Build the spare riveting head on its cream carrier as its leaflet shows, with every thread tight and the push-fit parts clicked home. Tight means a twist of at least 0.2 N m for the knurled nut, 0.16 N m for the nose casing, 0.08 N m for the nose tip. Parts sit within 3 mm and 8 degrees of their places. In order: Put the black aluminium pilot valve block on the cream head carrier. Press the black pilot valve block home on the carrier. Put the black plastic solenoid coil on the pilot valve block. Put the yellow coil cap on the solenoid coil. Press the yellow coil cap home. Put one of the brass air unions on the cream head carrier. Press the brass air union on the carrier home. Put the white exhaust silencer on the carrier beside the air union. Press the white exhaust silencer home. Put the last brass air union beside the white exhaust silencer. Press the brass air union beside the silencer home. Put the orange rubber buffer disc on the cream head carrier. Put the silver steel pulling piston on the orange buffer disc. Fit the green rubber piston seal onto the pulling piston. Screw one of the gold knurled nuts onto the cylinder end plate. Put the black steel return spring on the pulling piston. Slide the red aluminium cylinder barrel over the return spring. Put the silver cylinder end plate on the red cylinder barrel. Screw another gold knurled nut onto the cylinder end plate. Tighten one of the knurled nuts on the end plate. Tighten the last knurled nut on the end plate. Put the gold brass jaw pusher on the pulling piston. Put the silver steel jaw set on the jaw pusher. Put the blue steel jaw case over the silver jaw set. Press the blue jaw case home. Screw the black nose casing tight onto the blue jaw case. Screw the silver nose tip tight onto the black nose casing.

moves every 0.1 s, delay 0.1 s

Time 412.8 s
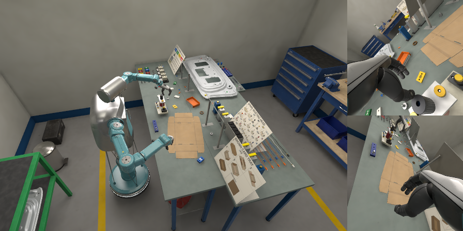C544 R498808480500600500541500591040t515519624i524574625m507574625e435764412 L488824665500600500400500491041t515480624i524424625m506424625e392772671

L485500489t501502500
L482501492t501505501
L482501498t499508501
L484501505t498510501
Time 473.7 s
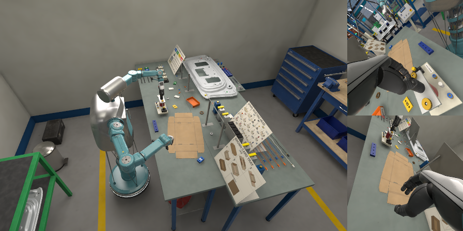C544 R498808481500600500541500591040t515519624i524574625m507574625e435764412 L476821665501600499474501596004t532463623i524440625m505449621e407766666

L497501500501503501500
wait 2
L497500500t488479492i498514495m500500499
Lt486488496i499508497m501495502
L497499501t487503501i500498500m501487504
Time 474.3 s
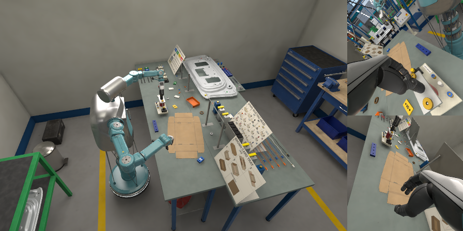C544 R498808481500600500541500591040t515519624i524574625m507574625e435764413 L476821665501600499475501597004t532463623i524440625m505449621e408766665

Lt486510502i500494500m501484505
Lt485512502i500494500m501483505
Lt488509501m501485504
Lt495503500i500499500m501494501
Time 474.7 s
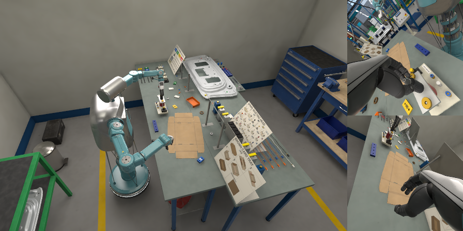C544 R498808481500600500541500591040t515519624i524574625m507574625e435764413 L475821666500600500476500597026t516474624i524433626m506432626e408766665

Lt499500500m500501500
hold
L500500499500497500500t501499500
L500500500500481500500
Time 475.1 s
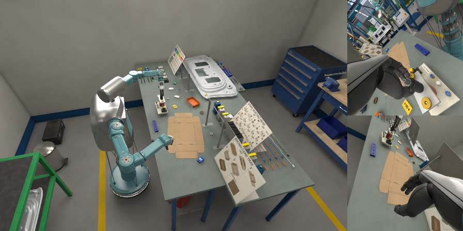C544 R498808481500600500541500591040t515519624i524574625m507574625e435764413 L475821665500600500475500597026t515474624i524433625m506433626e408766665

L500500500500464500500
L499500501500455500500
L499500500500453500500e455492513
L500500500500454499500
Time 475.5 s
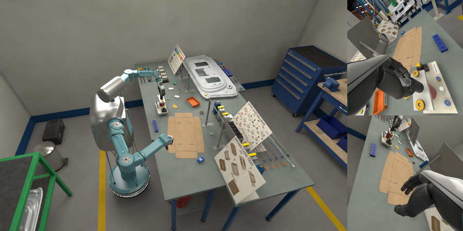C544 R498808481500600500541500591040t515519624i524574625m507574625e435764413 L475821666499600501426499567025t515473624i524433625m506433626e391764672

L500499499500457499500t500498500i500502500m500502500
L500499499499471499500t500495500i500505500m500506500
L500500499499487499500i500505500
Lt500495500i500506500m500506500
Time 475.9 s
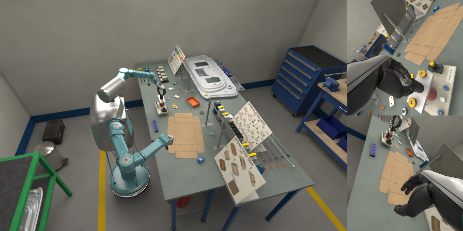C544 R498808480500600500541500591040t515519624i524574625m507574625e435764412 L475821665500600500405500530018t515470625i524437626m506436626e382762673

Lt501500500i500506500m500501499
Lt501495498i500502499m500504498
Lt501487496i499504498m500508496
Lt502478493i498508496m499512495
Lt502477492i498510496m499513494
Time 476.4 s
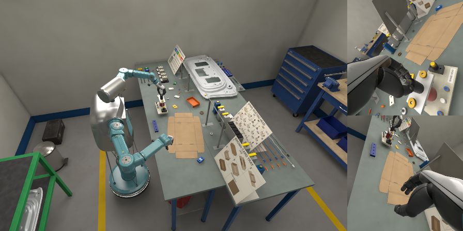C544 R498808481500600500541500591040t515519624i524574625m507574625e435764413 L475821665500600500405500530015t515469624i524440625m507436626e382762673

L499501501500504500500m499514494
L500501501500508500500t502477491
L500501501500510500500
L500501500500510501500
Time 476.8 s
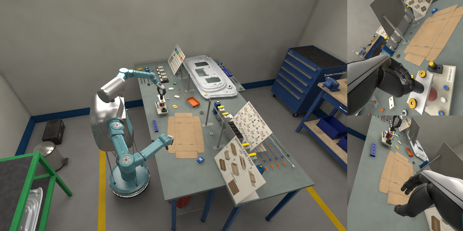C544 R498808481500600500541500591040t515519624i524574625m507574625e435764413 L475821666501600500408501538015t517468624i524439625m506437626e383763673

L500501500500507501500t500478492
Lt499478492i498512496
hold
hold
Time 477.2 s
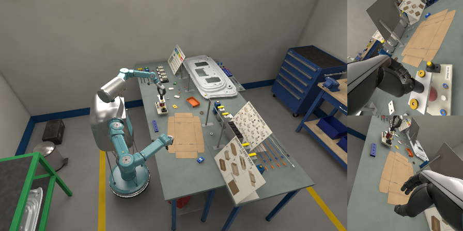C544 R498808481500600500541500591040t515519624i524574625m507574625e435764413 L475821666501600500410501544015t519468624i523439625m506437626e384763673

L499501499500506501500
L499501499500512501500
L500501499500514501500t497478492
L499501499500514501500
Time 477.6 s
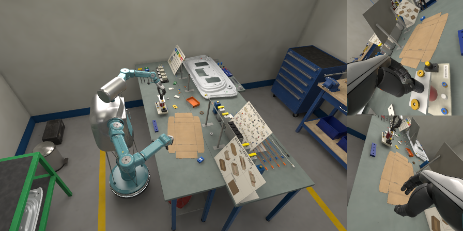C544 R498808481500600500541500591040t515519624i524574625m507574625e435764413 L475821666501600500416501555014t519468624i523439625m505437626e386764672

L499501499500514500500
L500501499500514500500t495478492
L500500499500509501500
L500500499500504501500
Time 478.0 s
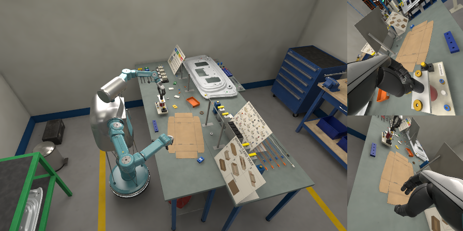C544 R498808481500600500541500591040t515519624i524574625m507574625e435764413 L475821666501600500427501568014t519467624i523439625m505437626e390765672

hold
hold
L499500499501507501500
L499500499501514501500e515498497
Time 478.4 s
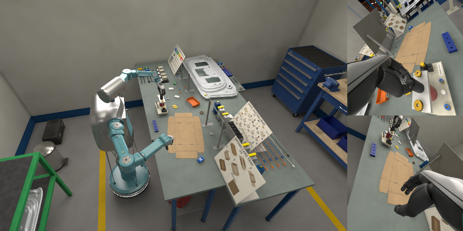C544 R498808481500600500541500591040t515519624i524574625m507574625e435764413 L475821666501600500429501571013t515467624i523439625m505438626e391765671

L499501499500517501500
L498500498500517501500
L498500498500511501500
L498500498500505501500m501510495
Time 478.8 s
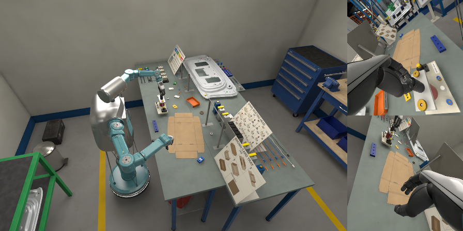C544 R498808481500600500541500591040t515519624i524574625m507574625e435764413 L476821666501600500445501584012t516467624i523439625m505439625e397765670

hold
hold
L497501498500508501500
L497501498500515501500
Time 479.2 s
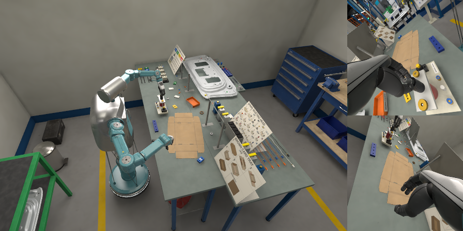C544 R498808481500600500541500591040t515519624i524574625m507574625e435764413 L476821666501600500449501586013t517467624i523439625m506439625e399765669

L497501498500518501500
L497501498500517501500t495479492i499513495
L496501498501512501500
hold
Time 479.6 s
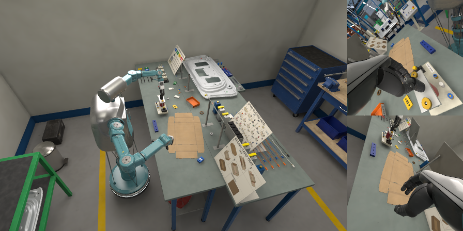C544 R498809481500600500541500591040t515519624i524574625m507574625e435764413 L476821666502600500467501594013t520467624i524438625m506440625e405766667

Lt492479491m500507496
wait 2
Lt496489497i499507498m501504499
Lt501500500i500499500m501500500
Lt500501500m500499500
L496500499t500501500i500498500m500498500
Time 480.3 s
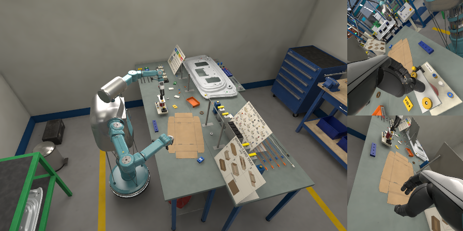C544 R498808481500600500541500591040t515519624i524574625m507574625e435764413 L476821666501600500468500595016t520469624i524437625m505439625e405766667

L497496500t500501500i500497500m500498500
L497490500500500501500t500502500i500497500m501498500
L497483498500498501500t498504500i500496500m501495499
L497479496500495500500t497503500i500498500m501496500
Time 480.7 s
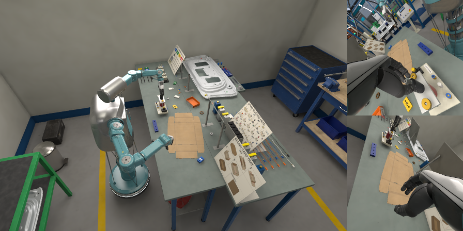C544 R498808481500600500541500591040t515519624i524574625m507574625e435764413 L474817665500600500468500595022t519471624i524434625m506436625e404764667

L496479494500488500500t497507500i500494500m501492500e478488508
L492481491500481500500t498508500i500493500m500492500
L489488487500475500500t498507500m500494500
L486494483499470500500
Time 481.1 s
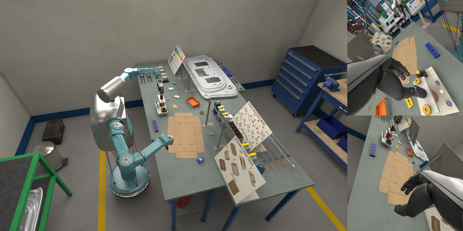C544 R498808481500600500541500591040t515519624i524574625m507574625e435764413 L472810661500600501445499584038t516479624i524427625m506426625e392761671

L485497482499467500500
L485498481500467500500
L485499480499467500500
L485499480499466499500
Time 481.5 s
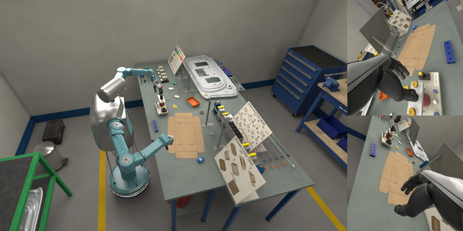C544 R498808481500600500541500591040t515519624i524574625m507574625e435764413 L465809654499600501413499549040t515481624i524426625m506426625e375761674

L485499480499466499500
L486499481499467500500
L488498484499470500500
L490498487500475500500
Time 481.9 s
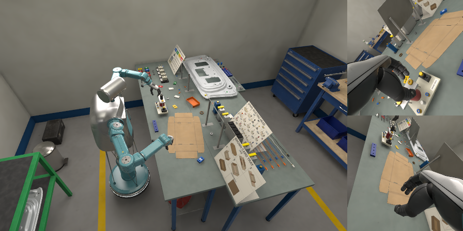C544 R498808481500600500541500591040t515519624i524574625m507574625e435764413 L460809646500600500400500505040t515481624i524426625m506426625e367761673

L492499490500482500500
L495500493499488500500
hold
L499500499500498500500
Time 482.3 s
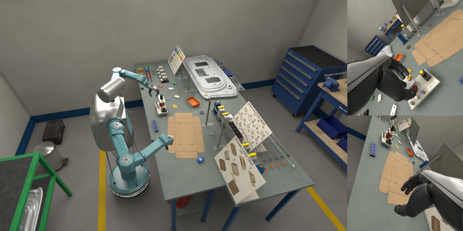C544 R498808481500600500541500591040t515519624i524574625m507574625e435764413 L457808643500600500401500486040t515481624i524426625m506426625e367761673

L500500500
hold
hold
hold
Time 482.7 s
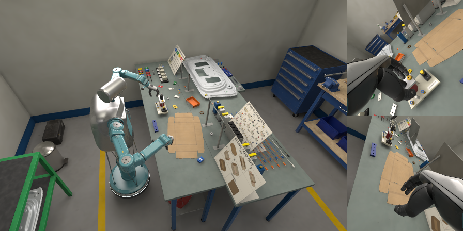C544 R498808481500600500541500591040t515519624i524574625m507574625e435764413 L457808643500600500401500485040t515481624i524426625m506426625e368761673

hold
hold
hold
hold
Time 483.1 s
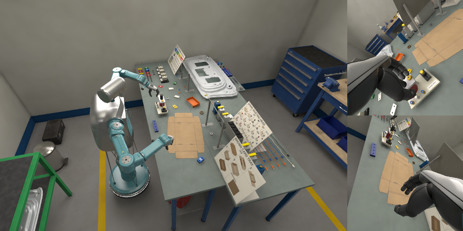C544 R498808481500600500541500591040t515519624i524574625m507574625e435764413 L457808643500600500401500485040t515481624i524426625m506426625e368761673

hold
